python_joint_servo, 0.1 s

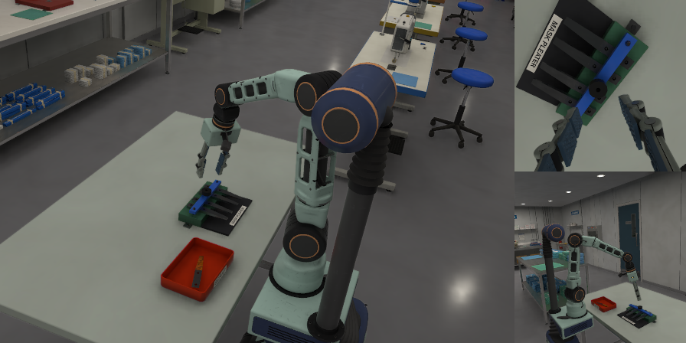R joints -10 1 -43 118 0 48 8, 393 -230 1010, 20 -13 -97, 65 76 3, 53. Torso joints 281. Base. Camera -122 1035 1828, 24 -83 -51, -93 -34 12
arm.servo_j([-0.181, 0.011, -0.749, 2.051, 0.007, 0.841, 0.138])
arm.gripper.move(0.053)
torso.move(0.281)
base.move(0.000, 0.000, 0.000)

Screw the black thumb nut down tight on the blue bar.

arm.servo_j([-0.200, -0.139, -0.705, 2.143, -0.151, 0.743, 0.277])
